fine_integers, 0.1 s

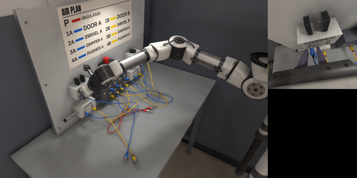R 900 341 1025, 66 1 -75, 1 -100 0, 28. Base. Camera 288 804 1576, 47 -67 -57, -82 -57 0
90019,34118,102497,-29358,-110,-11093,2788,0,0,0

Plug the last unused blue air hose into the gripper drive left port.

89804,34091,102703,-29441,-137,-11003,2388,4,1,0
